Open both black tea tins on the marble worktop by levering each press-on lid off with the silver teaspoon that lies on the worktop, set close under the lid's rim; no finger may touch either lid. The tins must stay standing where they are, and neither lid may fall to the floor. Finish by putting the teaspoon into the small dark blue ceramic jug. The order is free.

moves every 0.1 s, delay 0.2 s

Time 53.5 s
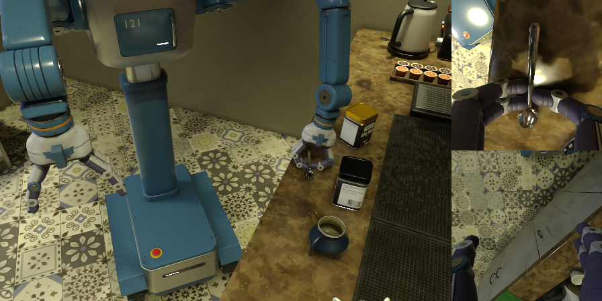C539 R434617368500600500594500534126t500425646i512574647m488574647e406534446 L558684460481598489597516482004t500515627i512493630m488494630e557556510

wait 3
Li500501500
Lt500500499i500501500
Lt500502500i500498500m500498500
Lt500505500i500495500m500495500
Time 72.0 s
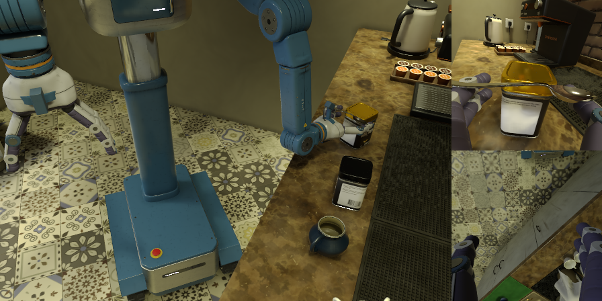C539 R434593368500600500594500534126t500425646i512574647m488574647e405509446 L594661487581510558559491420096t500557645i512444646m488444646e531577477

L504512505
L506507507
L508502509
L508499509
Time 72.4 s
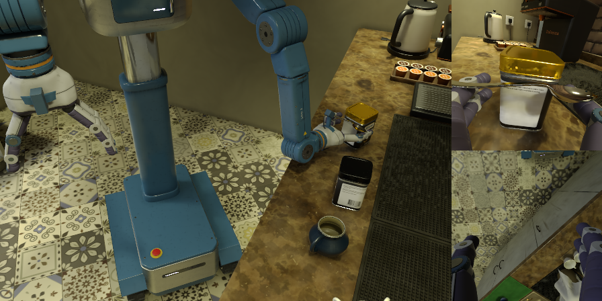C539 R434593368500600500594500534126t500425646i512574647m488574647e405509446 L596667489581510558559491420096t500557645i512444646m488444646e530584479

L507498507
L505498506
hold
hold
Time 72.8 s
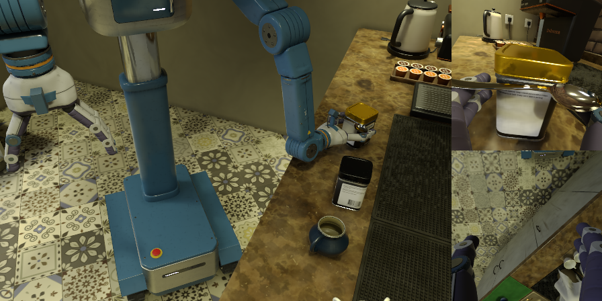C539 R434593368500600500594500534126t500425646i512574647m488574647e405509446 L599668491581510558559491420096t500557645i512444646m488444646e532584481

hold
hold
Lt500498500i500502500m500502500
Lt500487499i500513499m500513499
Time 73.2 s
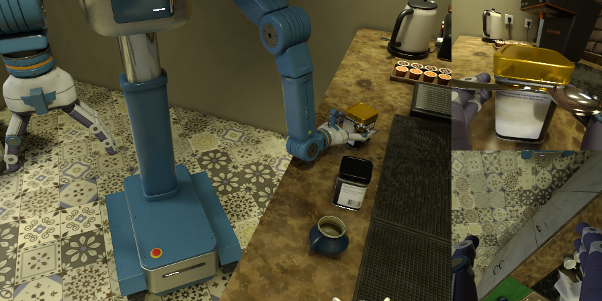C539 R434593368500600500594500534126t500425646i512574647m488574647e405509446 L599668491581510558559491420096t500557645i512444646m488444646e533584481

hold
Li500513495m500513495
Lt500495498i500508494m500508494
L500497503t500504500m500501500
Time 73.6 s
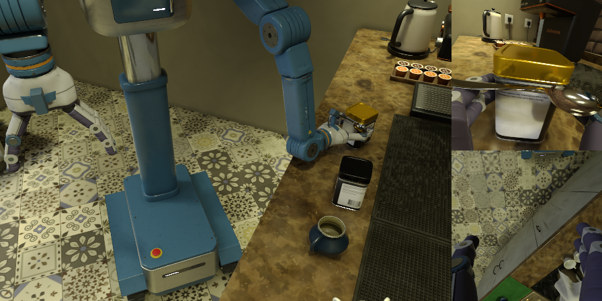C539 R434593368500600500594500534126t500425646i512574647m488574647e405509446 L599668491581510558559491420073t500546644i512457645m488456645e533584481

Lt500491501i500509501m500510501
Lt500474498i500518501m500520500
Lt500463493i500524499m500529495
Li500524497
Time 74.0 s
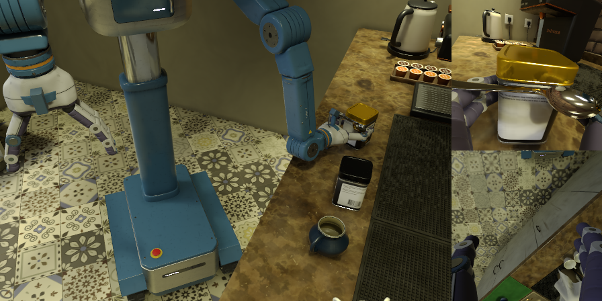C539 R434593368500600500594500534126t500425646i512574647m488574647e405509446 L599667491581510558559491420069t500546645i512461643m488459644e533584481

Lt500461490i500526487m500529485
hold
Lt500460490
Lt500461490i500523491m500527489
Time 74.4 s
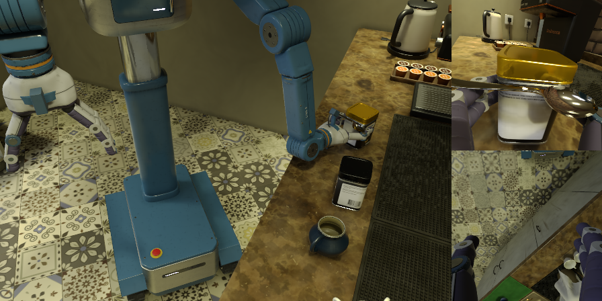C539 R434593368500600500594500534126t500425646i512574647m488574647e405509446 L599667491581510558559491420067t500546645i512463640m488461641e533584481

hold
L499499502
L499500503
L499501503499500501500i500522494m500526491
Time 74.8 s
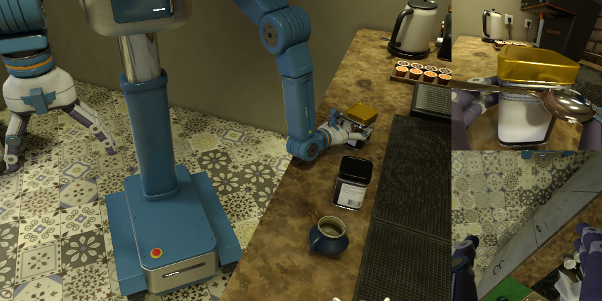C539 R434593368500600500594500534126t500425646i512574647m488574647e405509446 L599668491581510558559491420067t500546645i512463638m488461639e533584481

L500501503497500504500
L500501503496500506500
L500501503496500506500
L500501503496500506500
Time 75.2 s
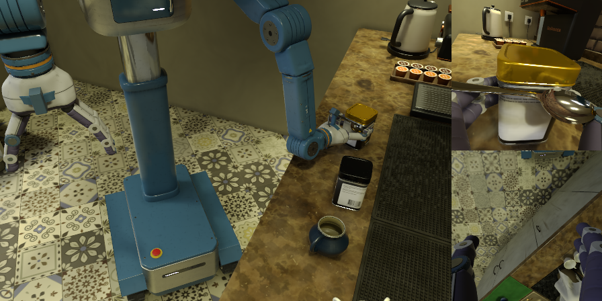C539 R433593368500600500594500534126t500425646i512574647m488574647e405509446 L599668491580515558559491420067t500546645i512463638m488461639e533582481

L500501503495500506500
L500501503495500507500
L500501503496500507500t500462490i500522496m500526492
L500500503496500507500
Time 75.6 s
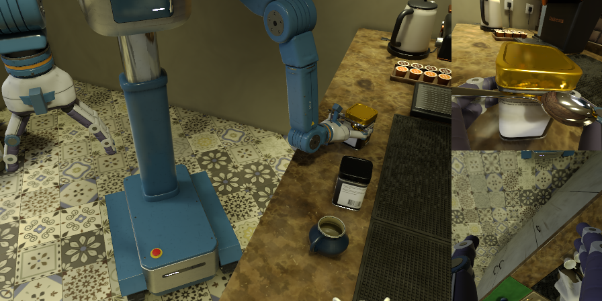C539 R433593368500600500594500534126t500425646i512574647m488574647e405509446 L599668491579525556560491420067t500546645i512462638m488461639e536575480

L500500503495500507500
L500500503496500505500
L500501503498499503500
hold
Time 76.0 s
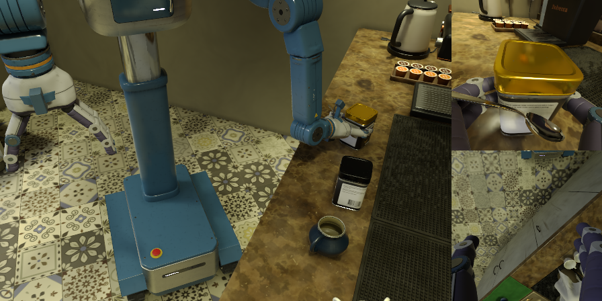C539 R434593368500600500594500534126t500425646i512574647m488574647e405509446 L599668491577533554560491421067t500545645i512462638m488461639e538570481

hold
L500499503
L500497503
hold
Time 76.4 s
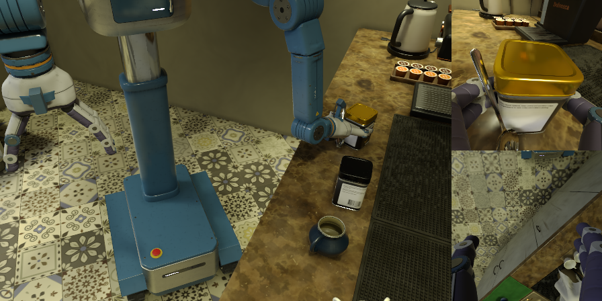C539 R434593368500600500594500534126t500425646i512574647m488574647e405509446 L599668491577534555561491421067t500545645i512462638m488461639e538569481

L499497502
hold
Lt500461489i500522497
hold
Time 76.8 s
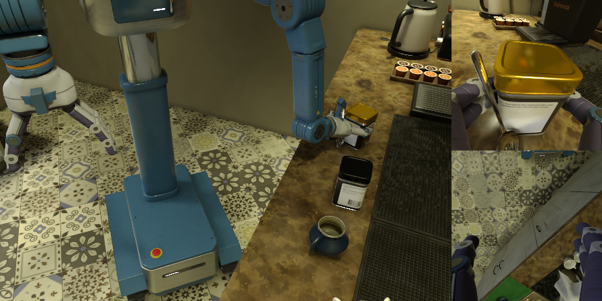C539 R434593368500600500594500534126t500425646i512574647m488574647e405509446 L599667491576534555561491421067t500545645i512462638m488461639e538569481

L500499503t500470494i500517498m500520495
Lt500490499i500506499m500507499
Lt500501501i500499502m500499502
Lt500503501i500497505m500497505
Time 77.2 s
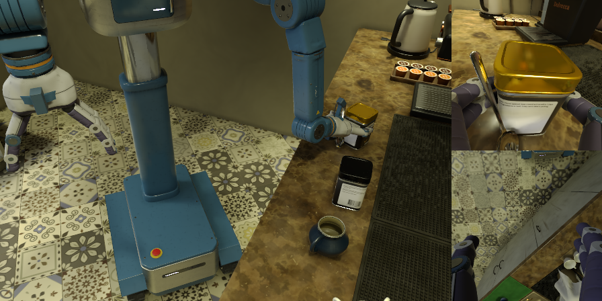C539 R434593368500600500594500534126t500425646i512574647m488574647e405509446 L599667491576534555561491421068t500546645i512462639m488460639e538568481

Lt500505500i500499506m500498506
Lt500509500i500491507m500491506
Lt500507500i500490504m500491503
Lt500502500m500493501
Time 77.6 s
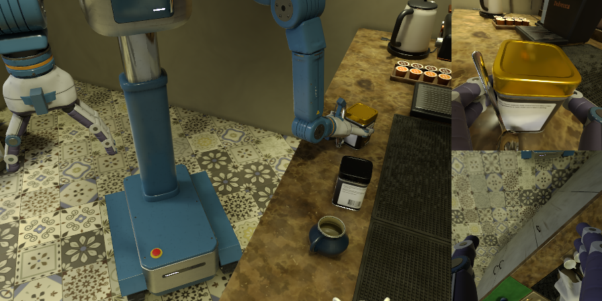C539 R434593368500600500594500534126t500425646i512574647m488574647e405509446 L599667491576535555561491421078t500551645i512457645m488455645e538568481

Lt500498500
hold
hold
hold
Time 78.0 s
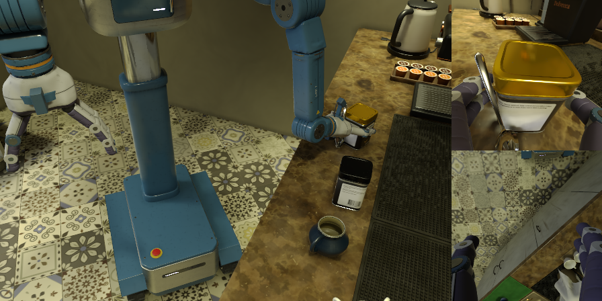C539 R434593368500600500594500534126t500425646i512574647m488574647e405509446 L599667491576535555561491421087t500553645i512449647m488448647e538568481

L497498500
L495498498
L493498496
L492498495
L490498494
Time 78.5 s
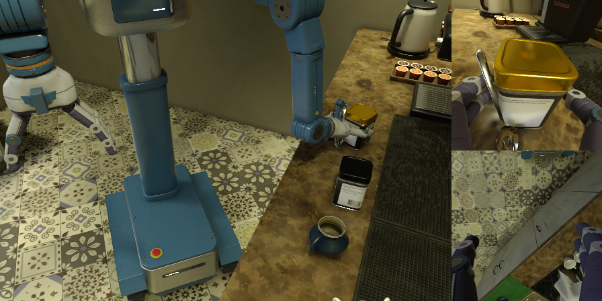C539 R434593368500600500594500534126t500425646i512574647m488574647e405509446 L597667489576535555561491421087t500553645i512449647m488448647e537568480

L489498493
L489498492
L488499492
L489499492
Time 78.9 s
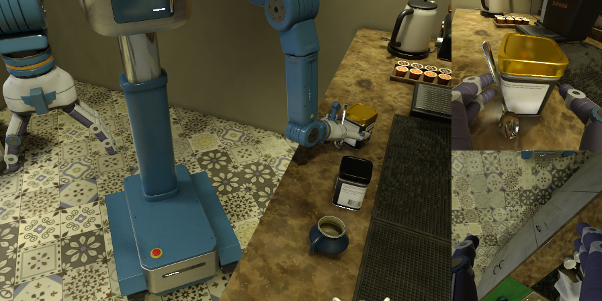C539 R434593368500600500594500534126t500425646i512574647m488574647e405509446 L593667485576534555561491421087t500553645i512449647m488448647e533569477

L489498493
L491498494
L492498496
L495498499
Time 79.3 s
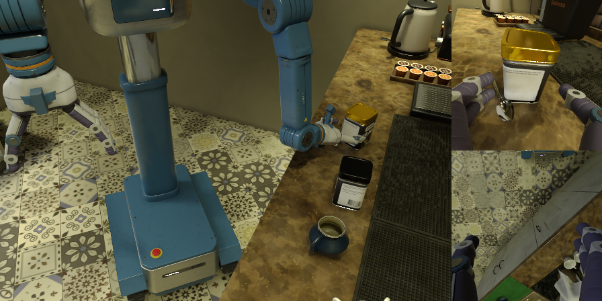C539 R434593368500600500594500534126t500425646i512574647m488574647e405509446 L589667481576535555561491421087t500553645i512449647m488448647e530569475

L498498501
hold
hold
L498500507500501504500
L494501512500501508500
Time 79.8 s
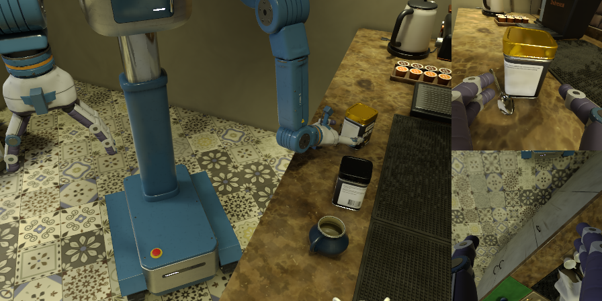C539 R434593368500600500594500534126t500425646i512574647m488574647e405509446 L587667480576535555561491421087t500553645i512449647m488448647e529569474

L491501516500500511500
L490502518501500513500
L489503521501500516500
L487504523501500518500
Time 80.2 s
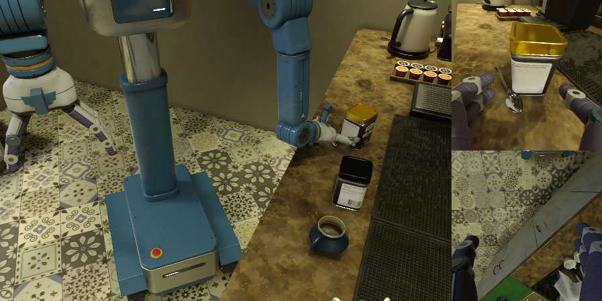C539 R434593368500600500594500534126t500425646i512574647m488574647e405509446 L584669485571545555561501421087t500553645i512449647m488448647e531563475

L487504524501500518500
L488505523501501517500
L492506519501500513500
L497508514501500507500
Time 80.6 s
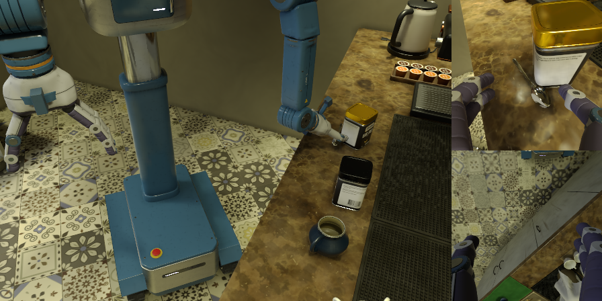C539 R434593368500600500594500534126t500425646i512574647m488574647e405509446 L579671493559560555558515420087t500553645i512449647m488448647e538555480

L501509508500500503500
L502509505
L501506504
L500503504
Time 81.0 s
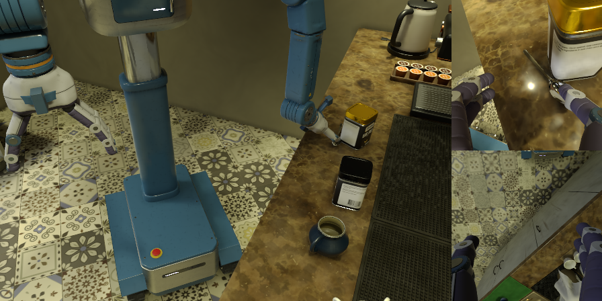C539 R434593368500600500594500534126t500425646i512574647m488574647e405509446 L578676497552565555556522420087t500553645i512449647m488448647e540557481

L500502503
L500502503
L500502504501500500500
hold
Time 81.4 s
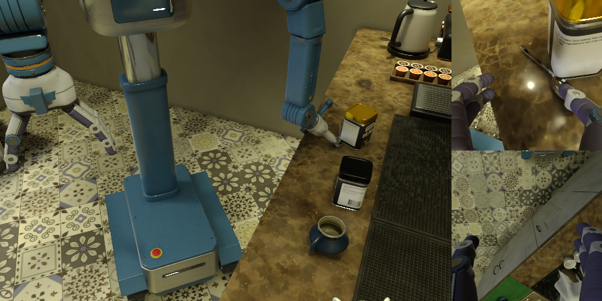C539 R434593368500600500594500534126t500425646i512574647m488574647e405509446 L578677497553565554556521420086t500552645i512449647m488448647e540558481

hold
L499501498501501501500
L497501492501503501500
L495500485502505501500
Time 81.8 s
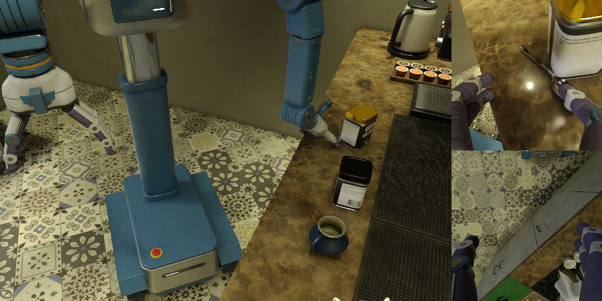C539 R434593368500600500594500534126t500425646i512574647m488574647e405509446 L578677496553565554557520420085t500551645i512449647m488448647e539559481

L495500481502506501500t500503500
L495499477501508501500
L496499473500511501500
L497499472500512500500t500504500
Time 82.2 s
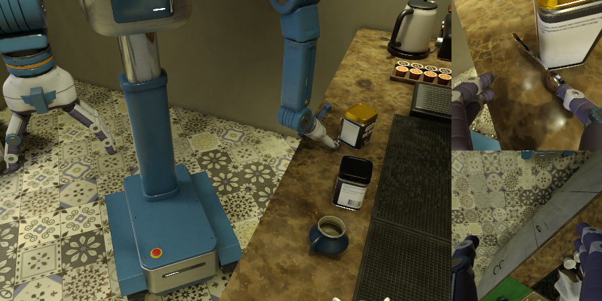C539 R434593368500600500594500534126t500425646i512574647m488574647e405509446 L576678489556565551551521417084t500550646i512449647m488448647e534559477

L497499473501512500500t500504500
L497499472501512500500
L497499473500512500500t500504500
L497499473500512500500t500504500
